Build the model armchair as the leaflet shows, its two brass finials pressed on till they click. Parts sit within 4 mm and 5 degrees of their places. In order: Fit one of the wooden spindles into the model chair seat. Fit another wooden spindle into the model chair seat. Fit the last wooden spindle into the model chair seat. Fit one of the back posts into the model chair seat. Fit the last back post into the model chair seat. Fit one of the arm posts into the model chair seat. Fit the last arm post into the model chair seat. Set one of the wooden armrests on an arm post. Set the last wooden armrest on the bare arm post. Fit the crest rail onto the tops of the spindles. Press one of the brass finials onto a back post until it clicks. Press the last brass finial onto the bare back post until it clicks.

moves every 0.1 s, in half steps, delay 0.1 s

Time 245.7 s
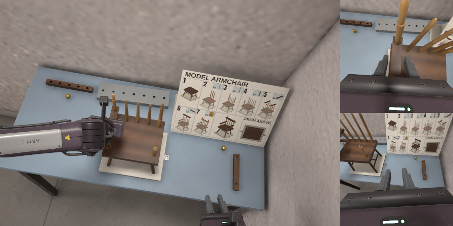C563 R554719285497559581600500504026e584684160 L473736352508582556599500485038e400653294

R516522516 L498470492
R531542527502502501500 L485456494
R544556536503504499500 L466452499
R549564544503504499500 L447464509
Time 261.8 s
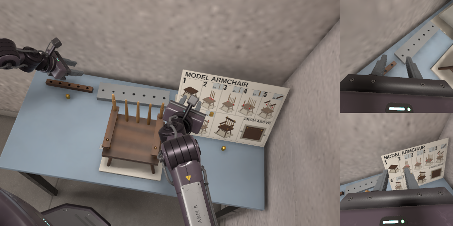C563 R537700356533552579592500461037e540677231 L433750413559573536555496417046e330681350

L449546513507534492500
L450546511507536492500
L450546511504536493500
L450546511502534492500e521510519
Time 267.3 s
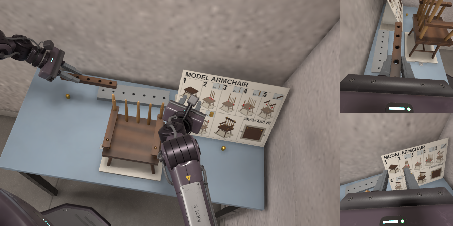C563 R538700356533552579592500461037e540677231 L442734393581558489486500401021e328683348

L548416447
L548418447
L549418445
L553422443e529466519
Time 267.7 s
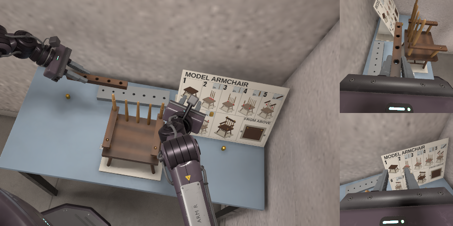C563 R538700356534552579592500461037e540677231 L452716382581558488486500401021e330679350

L557426440e535460520
L558430439
L564444435
L572460435501502498500
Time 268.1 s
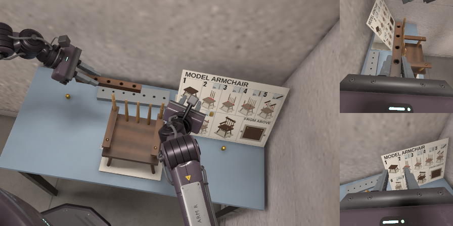C563 R538700356534552579592500461037e540677231 L465700369580558488486500401021e337672354

L576492439
L573518449
L557528464e555484517
L535526479
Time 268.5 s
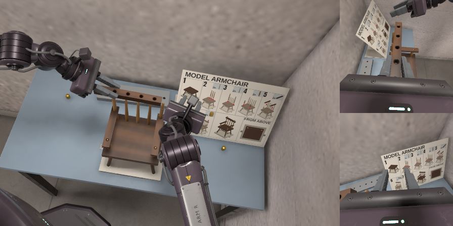C563 R538700356534552579592500461037e540677231 L481697357580558488485500401021e350666359

L515514490
hold
hold
hold
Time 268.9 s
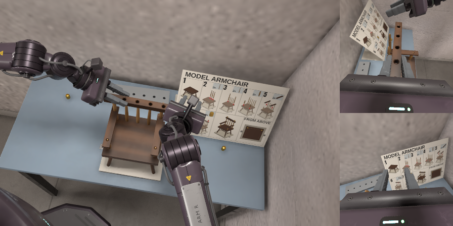C563 R538700356533552579592500461037e540677231 L486701354581558488485500401021e354665361

hold
hold
L498500499
hold
hold
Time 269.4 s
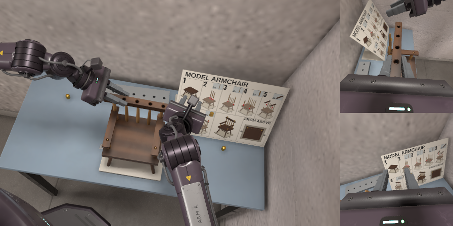C563 R538700356533552579592500461037e540677231 L486702354581558488485500401021e354665361

L498498499
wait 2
L500500516500498500500
L502502533
L501508531
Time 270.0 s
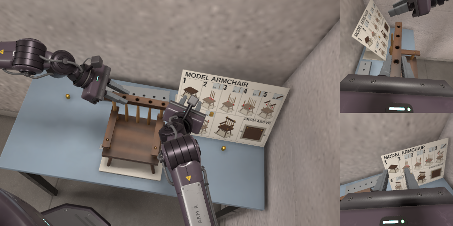C563 R538700356533552579592500461037e540677231 L487702357581558489486500401021e354665361

L499512518
L499516506
L498518499501498498500
L498518496
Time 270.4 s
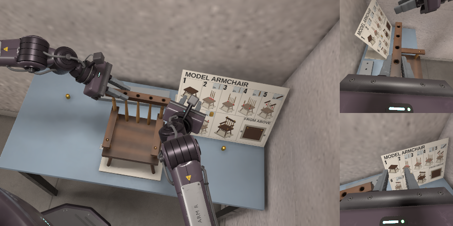C563 R538700356533552579592500461037e540677231 L487704361581558489486500401021e355666361

L499518497
L499518497
L499518497
L498518499
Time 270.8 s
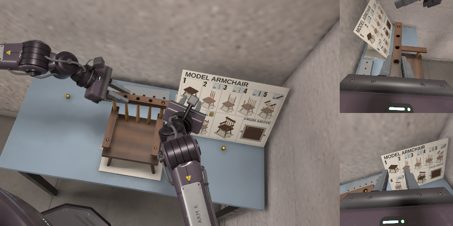C563 R538700356533552579592500461037e540677231 L487709361581557489487500401021e354668362

L498518499
hold
L499502497
hold
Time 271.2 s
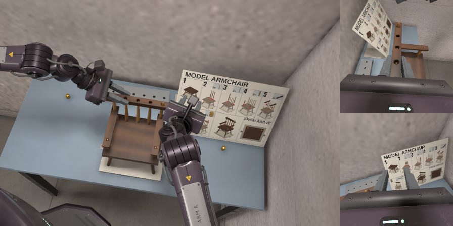C563 R538700356533552579592500461037e540677231 L487712361581557489487500401021e354669362

hold
L498500499500502500514
hold
hold
L499500497
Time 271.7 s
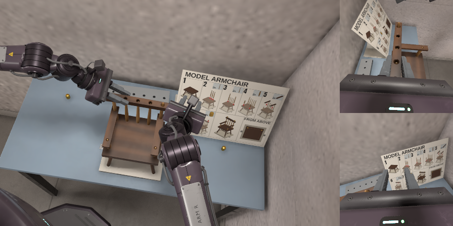C563 R538700356533552579592500461037e540677231 L487712361581558489486500401021e355669362

hold
hold
L497484498
L489460499
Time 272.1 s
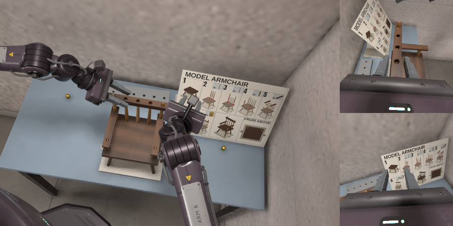C563 R538700356533552579592500461037e540677231 L487713361581558489486500401035e355669362

L472446509500494500508
L444448526500482500500
L425466538500472500500e437504473
L419490546499468502500
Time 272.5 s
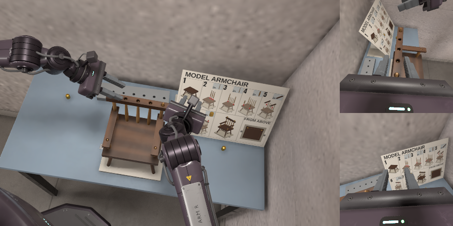C563 R538700356533552579592500461037e540677231 L481703364582558494492500400035e348669359

L418516548499466502500
L421540545499464502500
L426558541501464503500
L431570537501464503500
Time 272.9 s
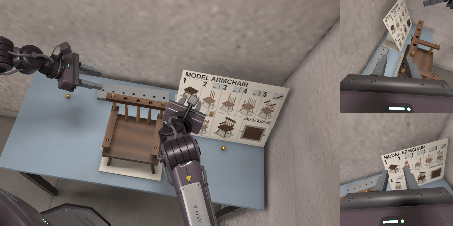C563 R538700356533552579592500461037e540677231 L463706374580558515518500402043e333675352

L435576534500466500500
L438582532500470500500
L442588529499472502500
L445588528499474502500
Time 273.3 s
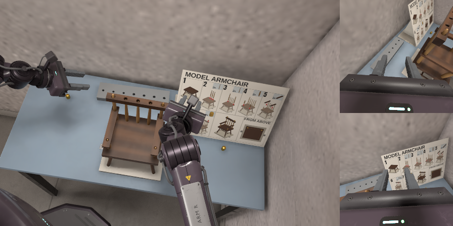C563 R538700356533552579592500461037e540677231 L448723382573559534542500409043e323684344

L446588527502476501500
L446588527502478501500
L446588527500478500500
L446588527500478500500
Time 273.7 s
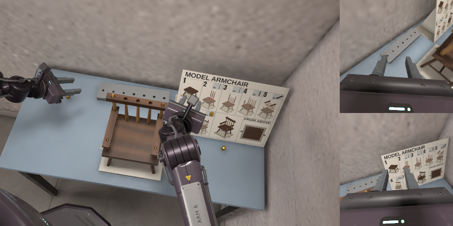C563 R538700356533552579592500461037e540677231 L436743389565559547558500419043e318688338

L445588528499480502500
L447588529499480502500
L447586528500482500500
L447582528500484500500
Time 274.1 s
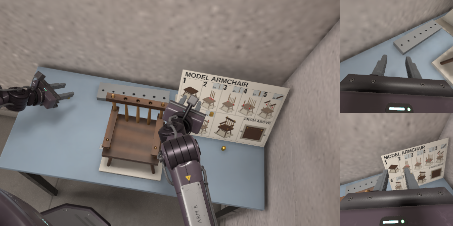C563 R537700356533552579592500461037e540677231 L424763396556560556571500429043e317688337

L454568524500486500500
L465550517502488501500
L479530509
L492510502500498500500
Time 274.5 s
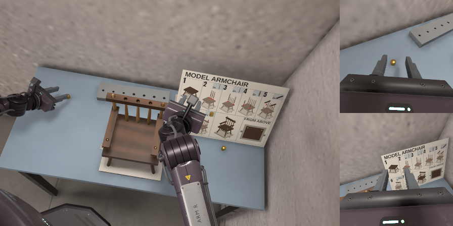C563 R537700356533552579592500461037e540677231 L414779401550560562578500437043e321689341

hold
hold
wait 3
L502498497
hold
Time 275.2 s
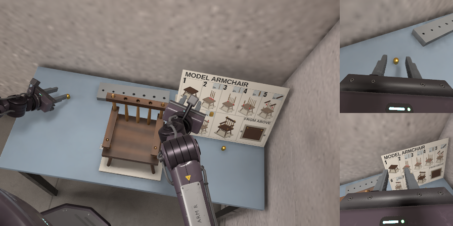C563 R538700356534552579592500461037e540677231 L413780402549560563578500438043e321689342

hold
hold
L510514510
L519532520501500498500
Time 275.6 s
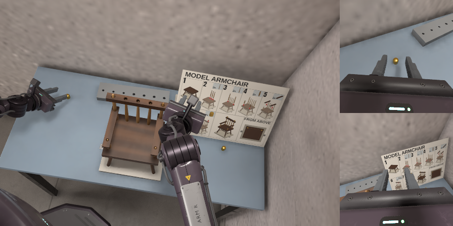C563 R538700356534552579592500461037e540677231 L413780402549560563578500438043e321689342

L519540520e545520539
L514540515e534524526
L509536508e529524521
L503530502e529518521
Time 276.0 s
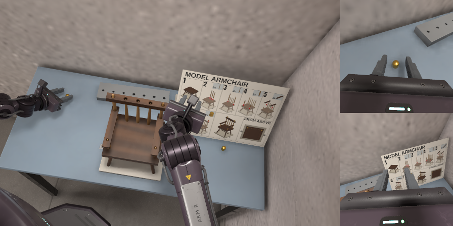C563 R538700356533552579592500461037e540676231 L417790406550560563578500438043e329692349

L502516501e518510513
hold
hold
L501498498502498501460
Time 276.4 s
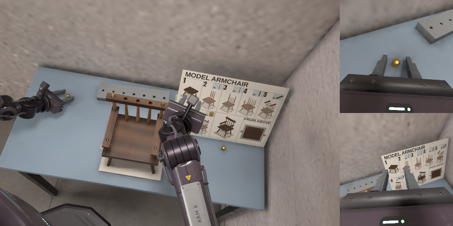C563 R537700356533552579592500461037e540676231 L417793407550560563578500438043e332694351

L501498498502498501460
L499498497500500500460
L499498497
L499498497500500500468
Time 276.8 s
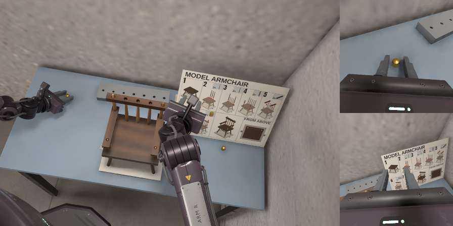C563 R538700356534552579592500461037e540676231 L417793407549560563579500438025e332695351

hold
hold
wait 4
L501474498
L505450496500502500500
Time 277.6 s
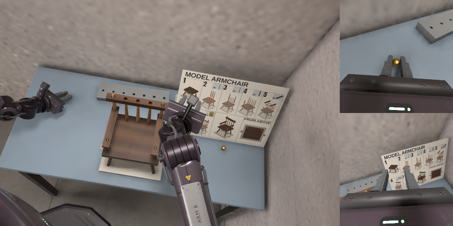C563 R538700356534552579592500461037e540676231 L417793407549560563579500438017e332695351

L517434487500508500500
L528426475500514500500
L539416464500518500500
L544412458501520498500
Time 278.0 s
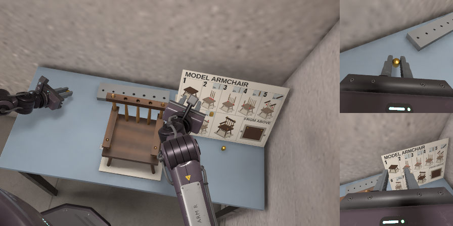C563 R537700356534552579592500461037e540676231 L422778403554560559574500433017e326690346

L546410455501522498500
L545410454500524500500
L543412453500524500500
L544412451500522500500
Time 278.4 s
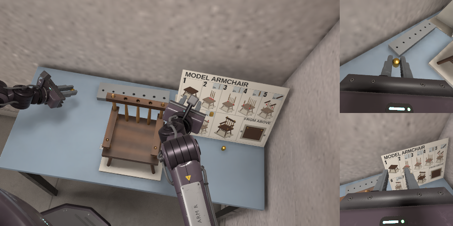C563 R538700356534552579592500461037e540676231 L432759394563560550562500421017e320687341

L545412450500524500500
L543414449500524500500
L546416448500524500500
L547416449500524500500
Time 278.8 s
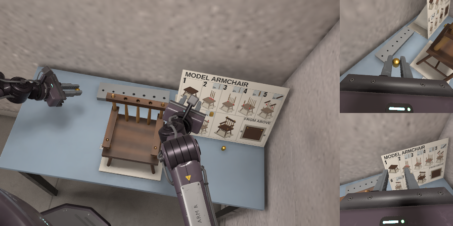C563 R538700356534552579592500461037e540676231 L441740383571560538547500412017e319686339

L549416450500522500500
L554418450500522500500
L557418452500524500500
L558420455500524500500e551474543
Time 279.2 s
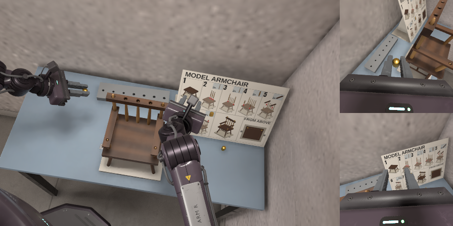C563 R538700356534552579592500461037e540676231 L453722372576560525531500405017e324684345

L559424457500522500500e554464542
L557430461500520500500
L546446468500516500500
L532462479500510500500
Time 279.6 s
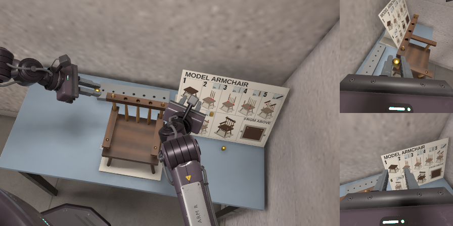C563 R538700356534552579592500461037e540677231 L465706364579560512515500401017e335677354

L516480488
hold
L498498499
hold
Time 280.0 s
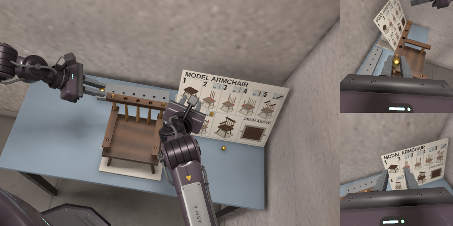C563 R538700356533552579592500461037e540676231 L469703362579560510512500401017e340675356

hold
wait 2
L498500499
hold
hold
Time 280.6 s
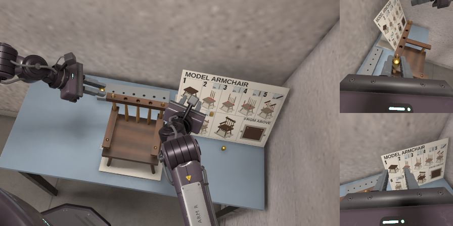C563 R538700356533552579592500461037e540676231 L468703363579560510512500401017e340675356

hold
L518500496
L536500497
L539504497500502500500
L529508498
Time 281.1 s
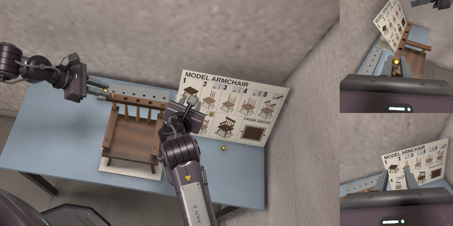C563 R537700356534552579592500461037e540676231 L472703363579560510512500401017e344674358

L515514497
L502518497
L498522496
L497522498
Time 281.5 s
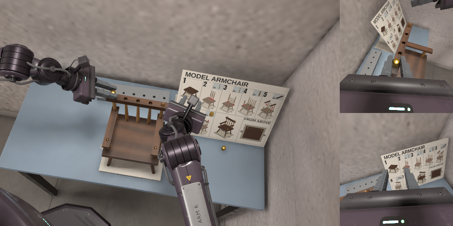C563 R538700356533552579592500461037e540676231 L477706362579560509511500401017e347674360

L498524499
L498534499
hold
hold
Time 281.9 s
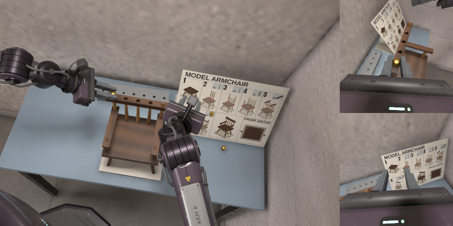C563 R537700355534552579592500461037e540676231 L477708362581558510511501401017e346676360

L497520498
L497510498
L497500498
L497492498
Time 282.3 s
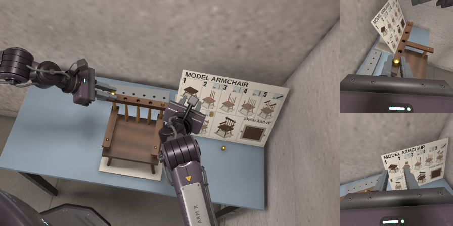C563 R538700356533552579592500461037e540677231 L477708363581558509511500401017e346676360

hold
L499492497
hold
hold
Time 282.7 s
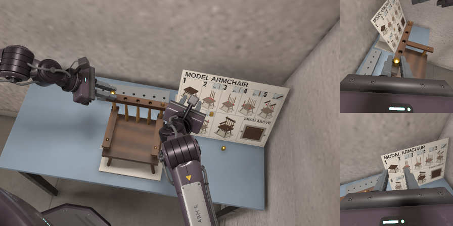C563 R538700356533552579592500461037e540677231 L476708363579560509511500401017e347675360

L499498497
hold
hold
L498484496
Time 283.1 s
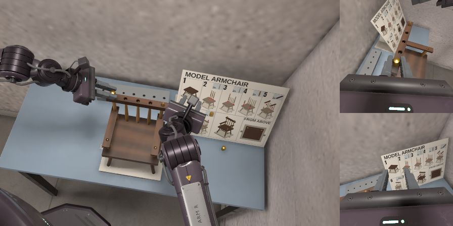C563 R538700356533552579592500461037e540676231 L477707363580560509511500401017e347675360

L499474497
L499488497
L499510497
L498518499
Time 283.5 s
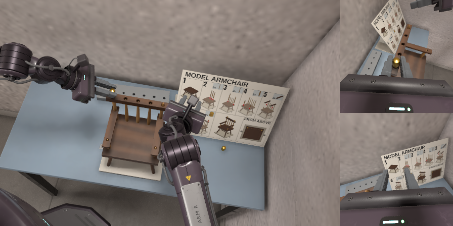C563 R538700356533552579592500461037e540676231 L477704362580560509511500401017e347674360

L498518499500500500515
hold
L499502497
hold
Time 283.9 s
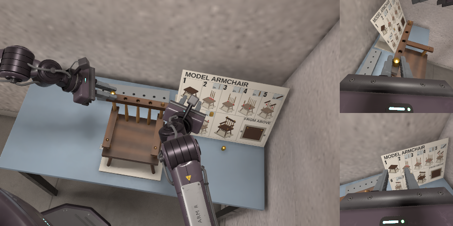C563 R538700356533552579592500461037e540676231 L477708363579560509511500401017e347675360

hold
hold
L498496499
L498476499
L499458497500500496474e499484497
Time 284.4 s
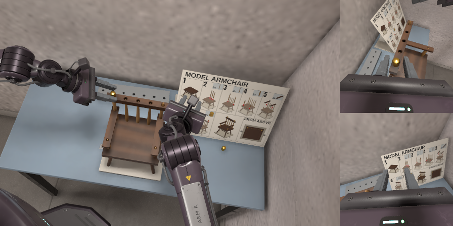C563 R538700356533552579592500461037e540676231 L477708363579560509511500401032e347675360

L502464497502500485500
L502480497503500474500
L503490499504500468500
L502494501504500465500
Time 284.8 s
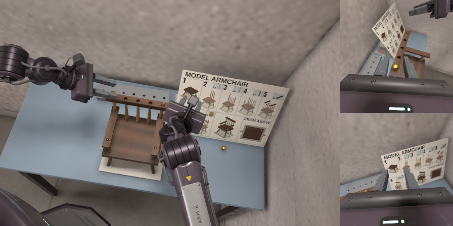C563 R538700356533552579592500461037e540677231 L477701362585551510511500401032e343676358

L501500498503500470500
L501504498504500477500
L501510498501500487500
L499518497
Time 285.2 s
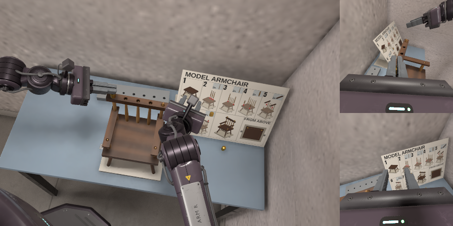C563 R538700356533552579592500461037e540677231 L478701363594531511511501401003e336682355

L499522497501500498500
L499524497
L498534496
L498544499
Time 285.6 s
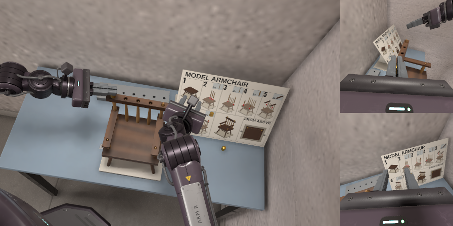C563 R537700355533552579592500461037e540676231 L478703363596527511512501401003e335683354

L498554499
L498560499
L498562499
L497558501
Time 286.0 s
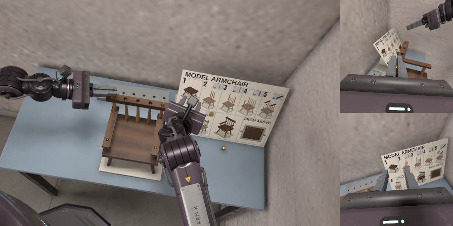C563 R537700355534552579592500461037e540677231 L478704362597522512512502401003e335685354

L497540501
L497516501495500518529
L498496499494500519500
L498480496495502520500
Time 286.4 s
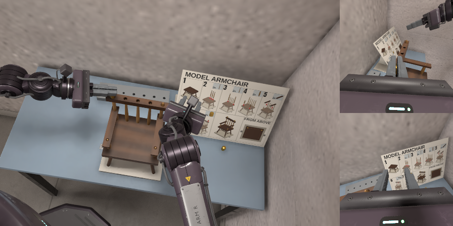C563 R538701356533552579592500461037e540677232 L478704363596526512512501401003e335684354

L495476493497502526500
L493484492497500533500
L494496494496500535500
L497504498496500532500e546462519
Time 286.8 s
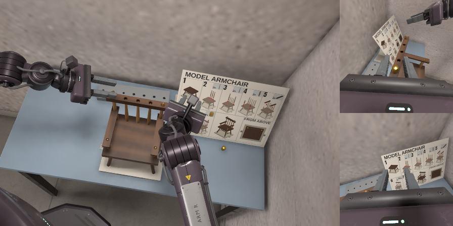C563 R537700356533552579592500461037e540677231 L477701363589544510511500401032e340679357

L497514498498498524500
L497522498499498513500
L497528498
L497526498
